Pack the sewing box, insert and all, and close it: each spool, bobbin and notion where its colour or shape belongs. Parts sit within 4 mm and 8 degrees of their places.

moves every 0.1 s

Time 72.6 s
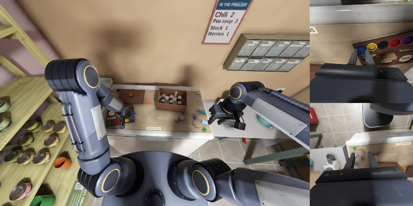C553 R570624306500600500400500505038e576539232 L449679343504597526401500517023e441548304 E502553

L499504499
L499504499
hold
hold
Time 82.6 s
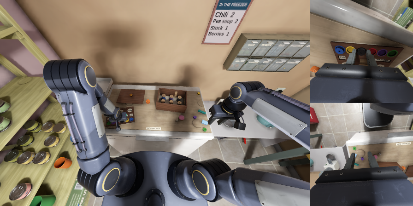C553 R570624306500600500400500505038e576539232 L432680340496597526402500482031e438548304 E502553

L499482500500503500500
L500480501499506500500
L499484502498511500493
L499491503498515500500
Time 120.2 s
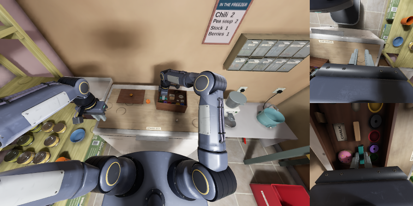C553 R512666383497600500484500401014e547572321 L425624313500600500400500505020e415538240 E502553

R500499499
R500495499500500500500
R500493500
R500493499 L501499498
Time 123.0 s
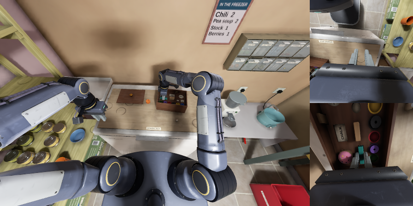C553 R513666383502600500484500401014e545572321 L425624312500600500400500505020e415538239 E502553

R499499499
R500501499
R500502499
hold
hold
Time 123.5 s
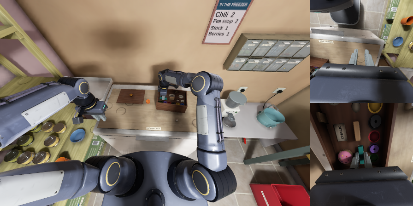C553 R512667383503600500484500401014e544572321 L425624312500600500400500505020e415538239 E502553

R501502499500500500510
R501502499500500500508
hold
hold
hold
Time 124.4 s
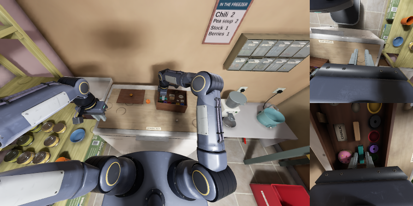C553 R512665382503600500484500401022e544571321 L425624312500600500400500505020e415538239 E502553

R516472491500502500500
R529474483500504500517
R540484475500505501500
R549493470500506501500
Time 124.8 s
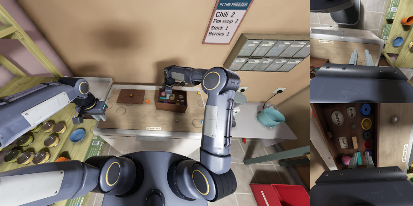C553 R523656376502600500480501402022e553562313 L425624312501600500400501505020e415538239 E502553

R551498469500506501500
R549499470500506500500
R549499470500507500500
R548500470500506500500
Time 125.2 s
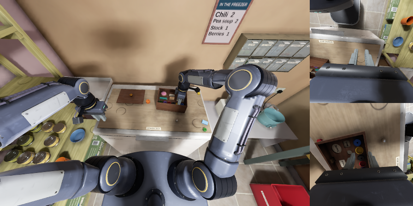C553 R540656366502600500472501404039e565554303 L425624312500600500400500505020e415538240 E502553

R546500471500506500500
R540502475500505500500
R535507479499505501500
R535515479499504501500
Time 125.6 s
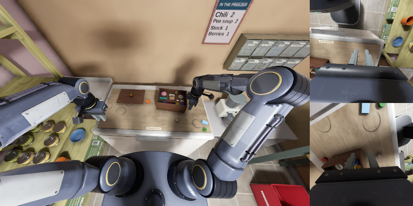C553 R558656355501600500464501407039e573550294 L425624313500600500400500505020e415538240 E502553

R538522476500505500500
R542526474500505500500
R543528473500505500500
R541528475500505500500
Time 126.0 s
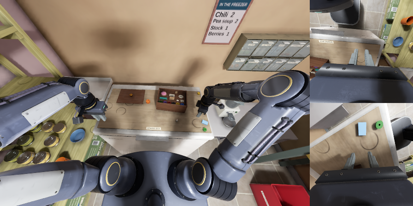C553 R574666345500600500458500409039e580551291 L425624313500600500400500505020e415538240 E502553

R536525478500505500500
R529520482500504500500
R520512487
R511506492501501500500
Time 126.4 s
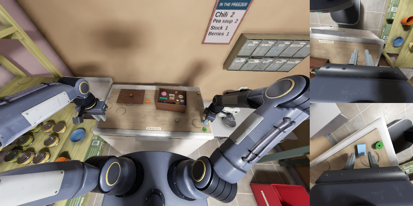C553 R589676336500600500452500412039e585554290 L425624313500600500400500505020e415538240 E502553

hold
hold
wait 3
R499499500
hold
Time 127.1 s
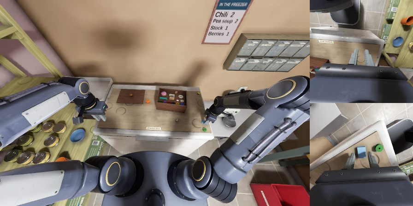C553 R590677336500600500452500412039e586554290 L425624313500600500400500505020e415538240 E502553

hold
R499500499
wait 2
R500502499500501500500
R500505499500503500500
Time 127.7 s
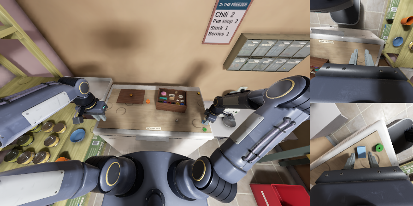C553 R590678336500600500451500413039e586555290 L425624313500600500400500505020e415538240 E502553

R499509499
R499510499
R499508499
R500505499500501500500
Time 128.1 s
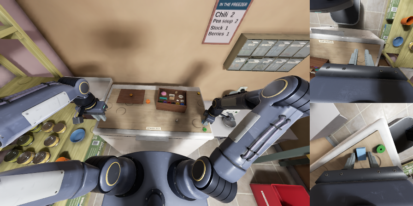C553 R589681336500600500449500414039e586557293 L425624313500600500400500505020e415538240 E502553

hold
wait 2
R500499499500500500485
hold
hold
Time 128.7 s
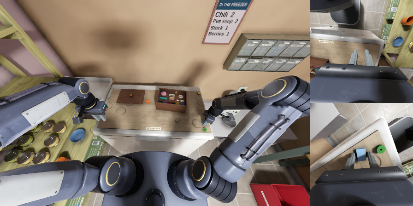C553 R589682335500600500449500414039e586557293 L425624313500600500400500505020e415538240 E502553

hold
hold
hold
R499496500
R498489501
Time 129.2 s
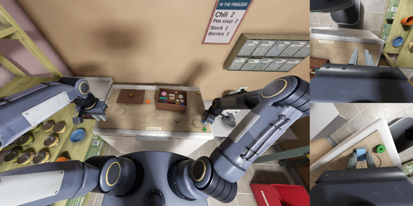C553 R589681336500600500449500414027e586557293 L425624313500600500400500505020e415538240 E502553

R491480507500498500500
R481472517500496500500
R473469525500495500500
R468468530500494500500
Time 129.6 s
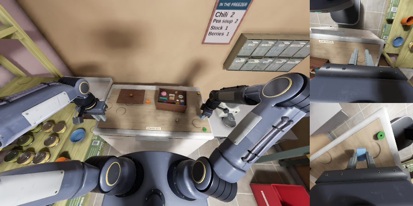C553 R581670344500600500454500411027e583553291 L425624313500600500400500505020e415538240 E502553

R467468530500494500500
R467469530500494500500
R467470530500494500500
R467473531500494500500
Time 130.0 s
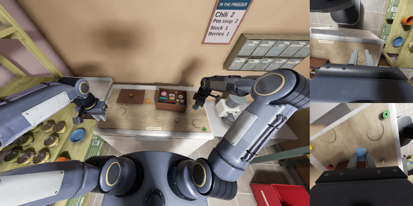C553 R568657356500600500461500408027e577552294 L425624313500600500400500505020e415538240 E502553

R466481532500494500500
R465491533501494500500
R463498534501494500500
R462499535501493500500
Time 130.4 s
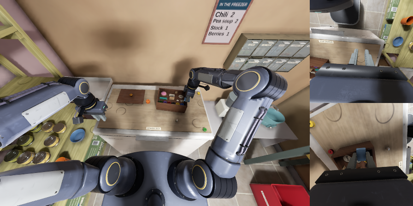C553 R555654369500600500469500405027e570556303 L425624313500600500400500505020e415538240 E502553

R461500536500493500500
R461501537500493500500
R463502535500493500500
R467502531501494500500
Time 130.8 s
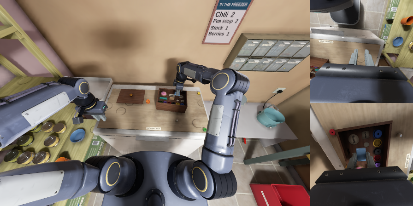C553 R538655386500600499479499402027e560566315 L425624312500600500400500505020e415538239 E502553

R475501523501495500500
R483500515
R491500508501498500500
hold
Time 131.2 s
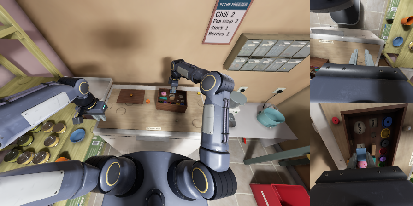C553 R531655392501600500484500401027e554572321 L425624312500600500400500505020e415538239 E502553

R500499500
R501499499
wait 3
R502499499
hold
hold
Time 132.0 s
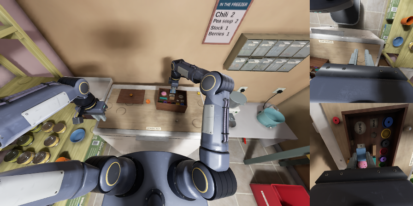C553 R531655392501600500484500401027e554572321 L425624312500600500400500505020e415538239 E502553

hold
R500506499
R499513499
R500520499
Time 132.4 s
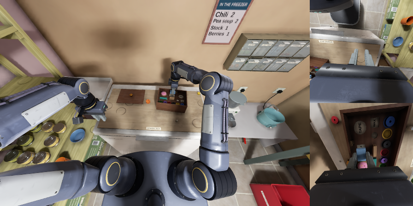C553 R531659392501600500484500401027e554573321 L425624312500600500400500505020e415538239 E502553

R500522499
R501518498
R500512499
R500507499
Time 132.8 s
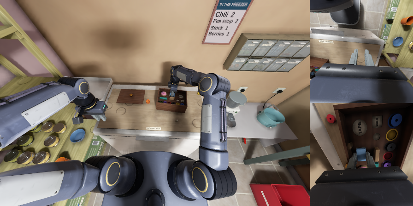C553 R531666392501600500484500401027e554576323 L425624312500600500400500505020e415538239 E502553

R500506499
hold
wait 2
R501500499500500500510
R501500499500500500508
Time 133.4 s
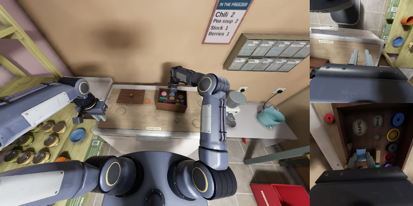C553 R531667392500600500484500401027e554577323 L425624312500600500400500505020e415538239 E502553

hold
hold
R500495499
R500487499
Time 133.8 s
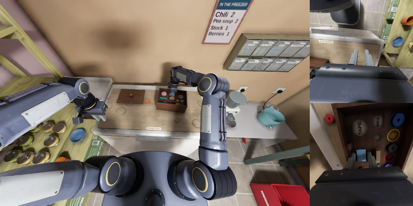C553 R531667392501600500484500401035e554577323 L425624312500600500400500505020e415538239 E502553

R501477497
R504469493
R512471483
R523482470
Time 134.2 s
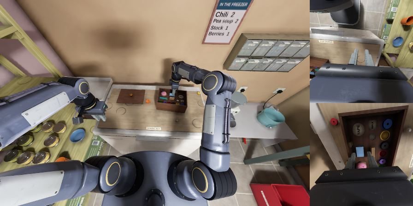C553 R533656389500600500484501401035e556570319 L425624312500600500400500505020e415538239 E502553

R531495460
R535500456
R534501456
R535502455
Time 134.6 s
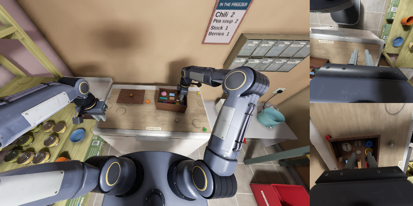C553 R545655375500600501484501401035e566558307 L425624312500600500400500505020e415538239 E502553

R534503455
R534504455500499500500
R533508456
R533514457
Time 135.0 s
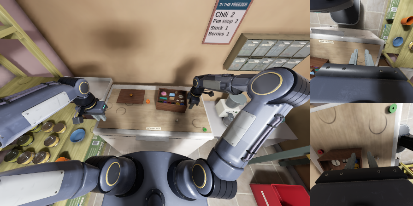C553 R560657354500600501485501401035e575551293 L425624313500600500400500505020e415538240 E502553

R532520458499500500500
R531523459
R530524460
R531525460
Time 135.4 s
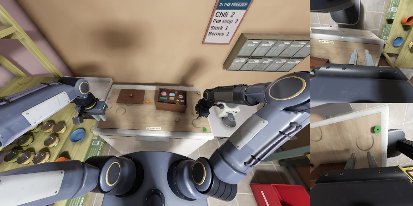C553 R571665339500600500485500401035e581549286 L425624313500600500400500505020e415538240 E502553

R529523462
R526521465
R520516472
R513510482
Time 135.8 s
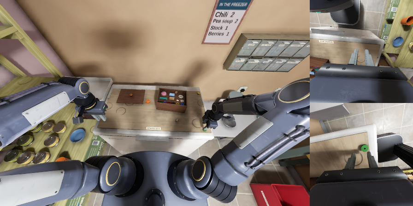C553 R583676324500600500485500401035e585550283 L425624313500600500400500505020e415538240 E502553

R507505490500500500500
hold
hold
hold
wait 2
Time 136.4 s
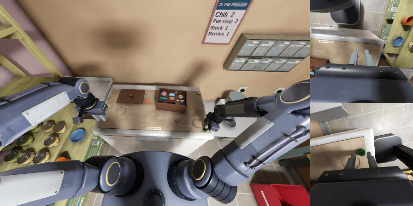C553 R585677321500600500485500401035e586550282 L425624313500600500400500505020e415538240 E502553

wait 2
R499503499
R499507499
R500510498
R500510498
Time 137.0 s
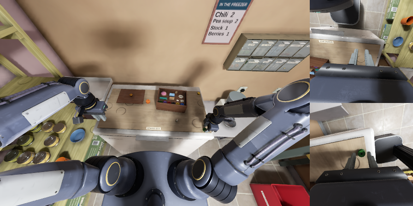C553 R585679321500600500485500401035e587552285 L425624313500600500400500505020e415538240 E502553

R500507499
R499504499
hold
R500500499
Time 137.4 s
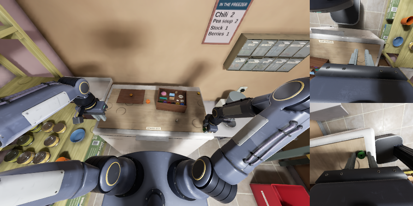C553 R585682321500600500485500401035e587553287 L425624313500600500400500505020e415538240 E502553

hold
R500499499500500500485
hold
hold
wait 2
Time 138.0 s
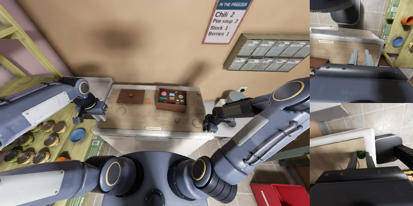C553 R585682321500600500485500401024e587553287 L425624313500600500400500505020e415538240 E502553

hold
R498495500
R496488502
R486481509
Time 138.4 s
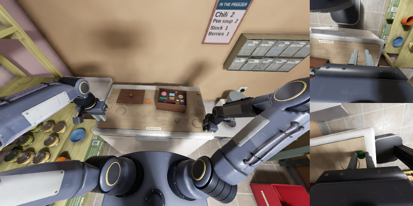C553 R584680321500600500485500401024e586552285 L425624313500600500400500505020e415538240 E502553

R472477518
R460476525
R455476528
R453476530
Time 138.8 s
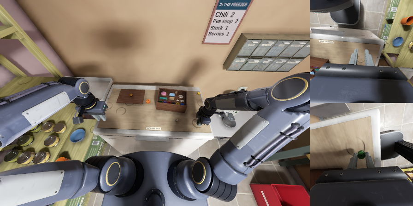C553 R570670331500600500485500401024e580548286 L425624313500600500400500505020e415538240 E502553

R454477529
R454477529
R454477529
R454478528
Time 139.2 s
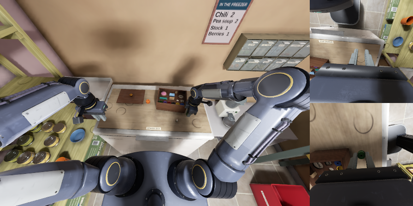C553 R554662342500600500485500401024e572548291 L425624313500600500400500505020e415538240 E502553

R454479529
R454484530
R452490531
R451495531500501500500
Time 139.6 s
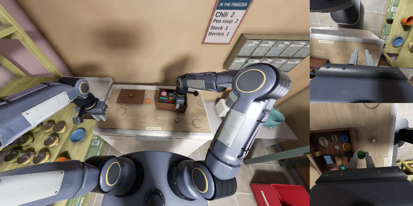C553 R534655355500600500485500401024e562551300 L425624313500600500400500505020e415538240 E502553

R451498531
R453500530
R457500528
R467501521
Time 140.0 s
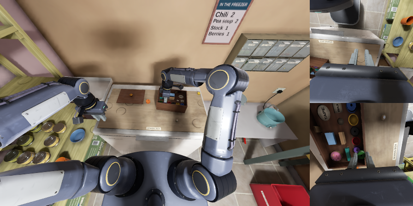C553 R515654368501600499484499401024e550559311 L425624312500600500400500505020e415538239 E502553

R479503513
R489503507
R497501502
hold
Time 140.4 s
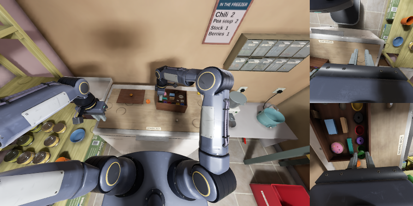C553 R506655373500600499484500401024e545563314 L425624312500600500400500505020e415538239 E502553

hold
hold
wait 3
R502506499
R502513499
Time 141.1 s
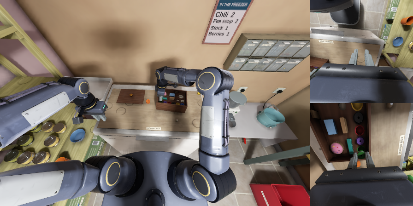C553 R507656373500600500484500401024e545563315 L425624312500600500400500505020e415538240 E502553

R501520499
R500521499
R501517499
R501511499
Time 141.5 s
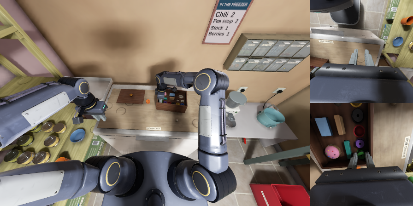C553 R507665373500600499484499401024e544566317 L425624312500600500400500505020e415538239 E502553

R501507499
R501505499
R501503499
hold
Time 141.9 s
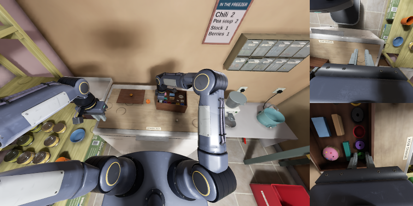C553 R507667373500600500484500401024e544567318 L425624312500600500400500505020e415538239 E502553

hold
R500499499500500500510
R500499499500500500504
R500498499
R501492499
R501482499
